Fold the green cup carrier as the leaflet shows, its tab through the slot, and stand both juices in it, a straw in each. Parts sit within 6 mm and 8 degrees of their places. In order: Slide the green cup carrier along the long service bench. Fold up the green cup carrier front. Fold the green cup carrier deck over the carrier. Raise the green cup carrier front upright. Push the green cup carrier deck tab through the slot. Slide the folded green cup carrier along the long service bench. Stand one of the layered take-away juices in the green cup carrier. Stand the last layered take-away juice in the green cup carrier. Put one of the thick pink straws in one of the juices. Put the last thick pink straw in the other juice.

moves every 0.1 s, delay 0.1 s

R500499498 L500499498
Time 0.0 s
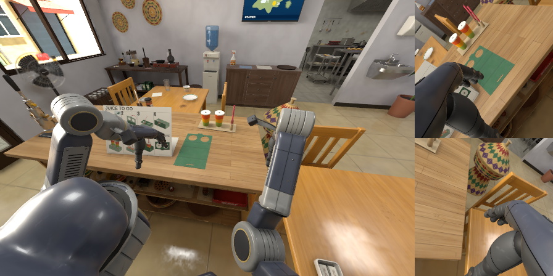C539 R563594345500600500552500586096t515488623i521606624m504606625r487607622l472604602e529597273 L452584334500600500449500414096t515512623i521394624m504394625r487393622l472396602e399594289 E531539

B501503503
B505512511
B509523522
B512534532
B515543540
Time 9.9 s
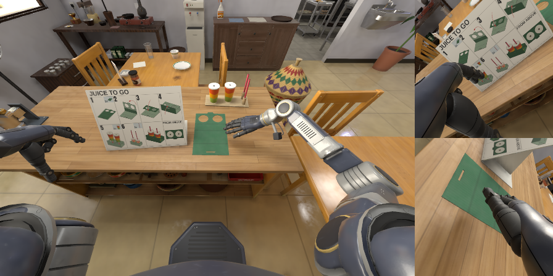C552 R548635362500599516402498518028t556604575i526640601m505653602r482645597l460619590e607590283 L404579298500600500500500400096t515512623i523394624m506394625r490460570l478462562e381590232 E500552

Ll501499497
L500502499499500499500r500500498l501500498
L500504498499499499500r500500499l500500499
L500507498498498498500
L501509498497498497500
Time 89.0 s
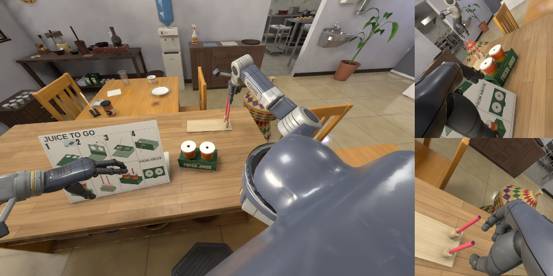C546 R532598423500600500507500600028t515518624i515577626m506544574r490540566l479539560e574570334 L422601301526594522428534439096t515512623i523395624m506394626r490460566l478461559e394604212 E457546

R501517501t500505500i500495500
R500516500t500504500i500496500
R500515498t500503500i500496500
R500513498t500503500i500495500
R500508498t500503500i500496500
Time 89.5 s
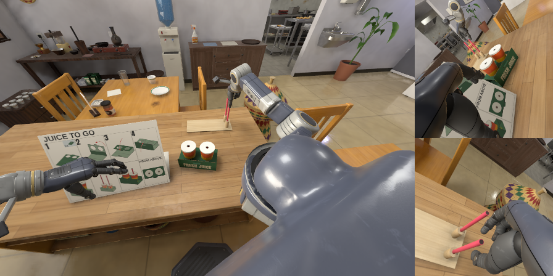C546 R533608424500600500507500600017t515525624i515569625m506544574r490540566l479539560e573575333 L422600300526594522428534439096t515512623i523395624m506394626r490460566l478461559e394604212 E457546

Rt500504500i500496500
Ri500496500
R500498499t499504500i500496500
Rt499504500i500495500
Ri500495500
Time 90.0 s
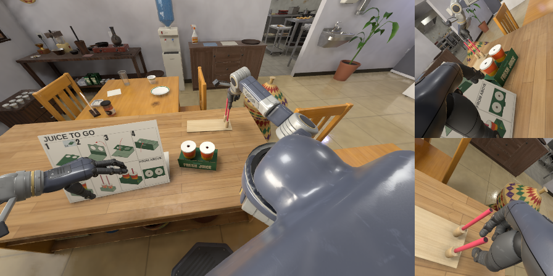C546 R533609424500600500507500600009t515530624i515563625m506544574r490540566l479539560e573575333 L422600301526594522428534439096t515512623i523395624m506394626r490460566l478461559e394604212 E457546

Rt500504500i500495500
Rt500504500i500495500
Rt500504500i500495500
Rt500504500i501495500
Rt501503499i501496499
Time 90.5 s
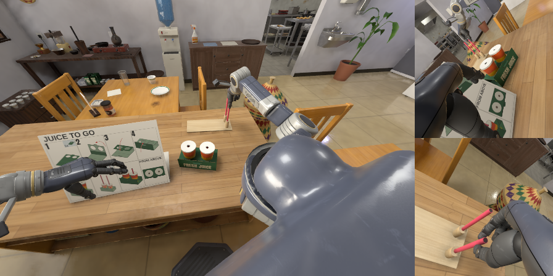C546 R533609424500600500507500600001t515534625i516557626m506544574r490540566l479539560e573575333 L422600301526594522428534439096t515512623i523395624m506394626r490460566l478461559e394604212 E457546

Rt501507498i501493497m500500498r500500498l500500498
R500497498t501512496i502489495m500500497r500500497l501500497
R500494498m500500497r500500497
R500490499t501512496i502489496m500500497r500500497l501501497
R500486499m500500497r500500497
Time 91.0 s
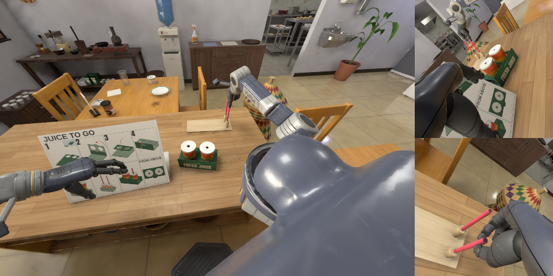C546 R533608424500600500507500600000t515535624i517555625m506544571r490540563l479539557e573574333 L422601301526594522428534439096t515512623i523395624m506394626r490460566l478461559e394604212 E457546

R500481498m500500497r500500497l500500498e499487504
R500476498m500500497r500500497l500500498
R500472498
R500473498t502511497m500500497r500501497l500501498
R500483499
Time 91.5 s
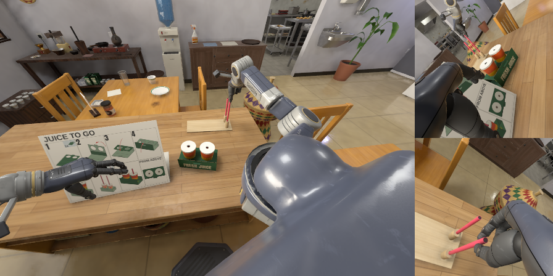C546 R533596424500600500507500600000t515536624i516556625m506544567r490540559l479540553e573568335 L422601301526594522428534439096t515512623i523395624m506394626r490460566l478461559e394604212 E457546

R499494499m500500497l500501498
Rm500501498r499501499
hold
R499497496
R491487487500499500500m500500499r500502499l500501500
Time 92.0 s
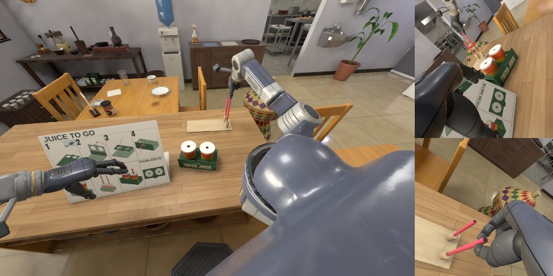C546 R533594424500600500507500600000t515536624i516556625m506545563r490541557l478541551e573567335 L422601301526594522428534439096t515512623i523395624m506394626r490460566l478461559e394604212 E457546

R482479477e502490500
R474482468500498499500e503491499
R470490463500497499500e503498498
R468494461500497500500e500500500
R468494460499497501500e497500502
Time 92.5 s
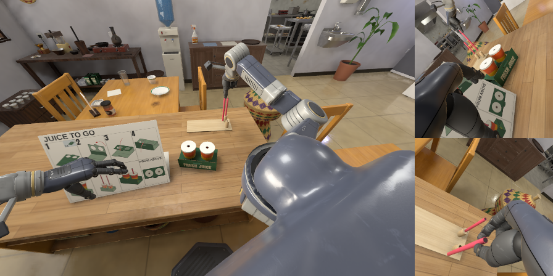C546 R520586410501600501503499600000t515536624i516556625m506545563r490543556l478542551e575564334 L422601301526594522428534439096t515512623i523395624m506394626r490460566l478461559e394604212 E457546

R467494460499497500500e495497504
R467494460499497500500
R467494461499498500500
R467494461500498500500
R467494460500497500500e485492510
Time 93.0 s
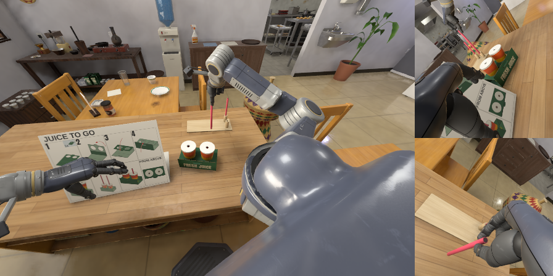C546 R504584390500600500499500600000t515536624i516556625m506545563r490543556l478542551e572563336 L422601301526594522428534439096t515512623i523395624m506394626r490460566l478461559e394604212 E457546

R468494461499497500500e483489511
R468494461499497500500e482477510 Le499500501
R467494461499497500500e484461507
R468494461500497500500e478463507
R471495463e472483510
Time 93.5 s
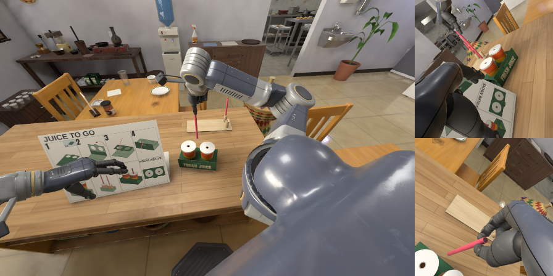C546 R486581369501600500493500600000t515536624i516556625m506545563r490543556l478542551e563552341 L422600301526594522428534439096t515512623i523395624m506394626r490460566l478461559e394603212 E457546

R482496477499499500500e479499509
R494498492499499500500e492503504
hold
Rt503511496
hold
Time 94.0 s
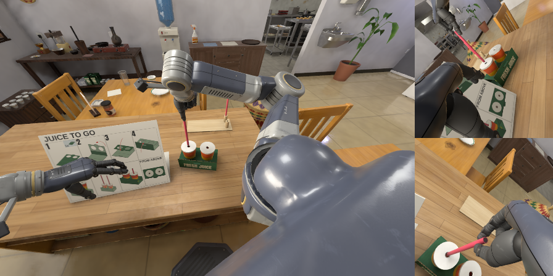C546 R477580359501600500491500600000t515536624i516556625m506545563r490543556l478542551e555548344 L422601301526594522428534439096t515512623i523395624m506394626r490460566l478461559e394604212 E457546

hold
R500501499e501496499
R500504499e502496499
R501505499e501500500
R500506499e501500500
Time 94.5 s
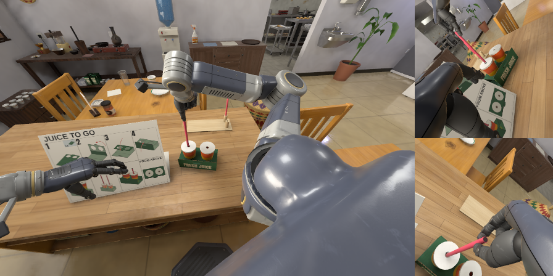C546 R477581359501600500491500600000t516536624i516556625m506545563r490543556l478542551e556547344 L422601301526594522428534439096t515512623i523395624m506394626r490460566l478461559e394603212 E457546

R500508499e502498499
R500508498e502497499
R500505498
hold
hold
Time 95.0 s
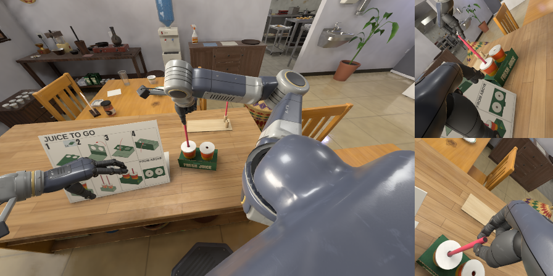C546 R477585359501600500491500600000t516536624i516556625m506545563r490543556l478542551e557546343 L422601301526594522428534439096t515512623i523395624m506394626r490460566l478461559e394604212 E457546

R501499499
R501501499
R501511499
R500521499
R500525498
R501525498e502513501
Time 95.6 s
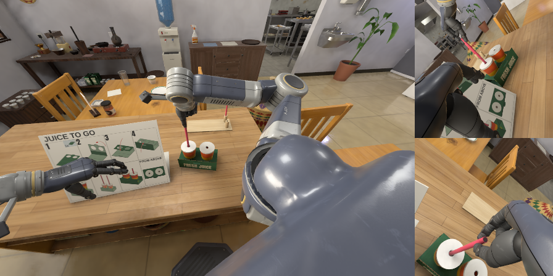C546 R477591359501600500491500600000t516536624i516556625m506545563r490543556l478542551e557551344 L422601301526594522428534439096t515512623i523395624m506394626r490460566l478461559e394604212 E457546

R501525498e501510500
R501526499e500510500
R500525499
R501522498
R501517498
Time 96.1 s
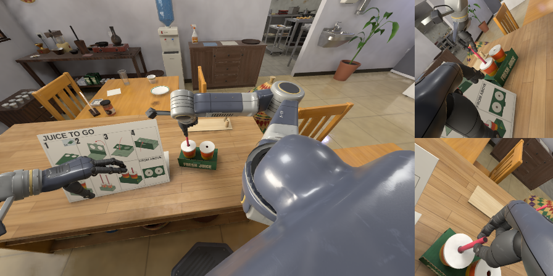C546 R477603359501600500491500600000t516536624i516556625m506545563r490543556l478542551e558555344 L422599301526594522428534439096t515512623i523395624m506394626r490460566l478461559e394603213 E457546

R501511499
R500505499
hold
hold
hold
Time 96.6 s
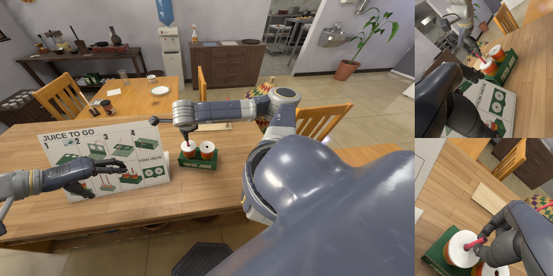C546 R478609359501600500491500600000t516536624i516556625m506545563r490543556l478542551e558558344 L422600301526594522428534439096t515512623i523395624m506394626r490460566l478461559e394603213 E457546

Rt500506498i500494498
Rt501500500i500499500
Rt500499500i500502500
Rt500498500i500503500
Rt500497500i500504500
Rt500492500i499509500m500500502r500499502l500499501
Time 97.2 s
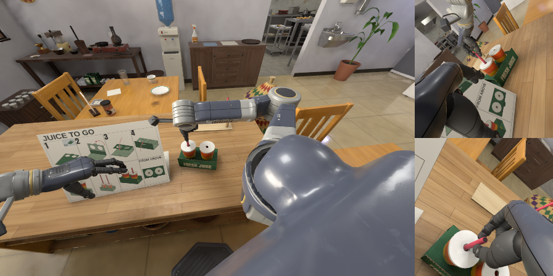C546 R478609359501600500491500600003t516533624i516558626m506545563r490543556l478542551e558558344 L422600301526594522428534439096t515512623i523395624m506394626r490460566l478461559e394603213 E457546

Rt499484500i499516500m500497504r500497503l501498505
Rt499487500i499515500m500500505r500499505l500499503
Rm500500504r500499503l501498505
Rt500497500m500500506r500500502
Rm500500506r500499505l501499504
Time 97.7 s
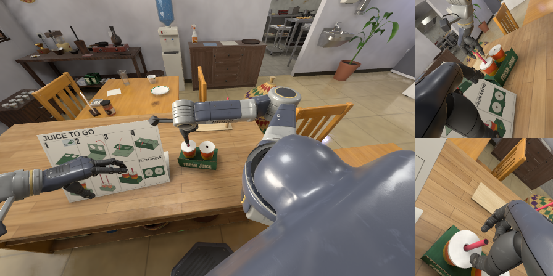C546 R478609359501600500491500600027t515518624i515576626m506544568r490541561l478540556e558558344 L422600301526594522428534439096t515512623i523395624m506394626r490460566l478461559e394603213 E457546

Rm500500505l500500502
Rr500499503l500500502
Rr500500502
R502488501
R503467504
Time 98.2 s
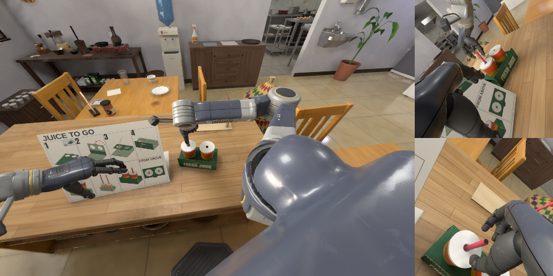C546 R478608359501600500491500600028t515517624i515576626m506544574r490540566l479539560e558557344 L422600301526594522428534439096t515512623i523395624m506394626r490460566l478461559e394603213 E457546

R510461514
R520473528e521489490
R527487539500501500500e527495487
R530495543500503500500e524502488
R530499543500503501500e520506489
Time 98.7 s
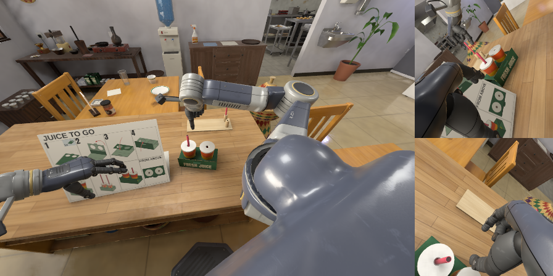C546 R487595374501600500492500600028t515517624i515576626m506544574r490540566l479539560e568553339 L422599301526594522428535439096t515512623i523395624m506394626r490460566l478461559e394603213 E457546

R530500543501503500500e516507491
R530500542501503500500e509505494
R529501542500503500500e508504495
R530501542501503500500e503504498
R530501542501503500500e500503500
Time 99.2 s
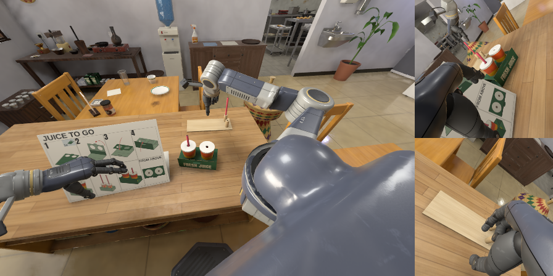C546 R504596398500600499498501600028t515517624i515576626m506544574r490540566l479539560e574556335 L422600301526594522428534439096t515512623i523395624m506394626r490460566l478461559e394603213 E457546

R530501542501503500500e496504503
R529500542501503500500e493504505
R528499542501503500500e490501507
R528500542501502500500e487503508
R529501542501502500500e482502511
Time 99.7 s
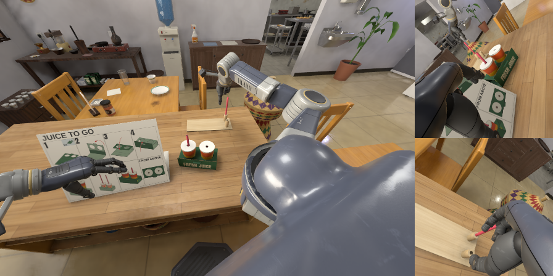C546 R520596422500600499503501600028t515517624i515576626m506544574r490540566l479539560e570557337 L422600301526594522428534439096t515512623i523395624m506394626r490460566l478461559e394603212 E457546

R529501542501503500500e477502513
R521499533e478498512
R508499514501501500500e487499507
R501498501
hold
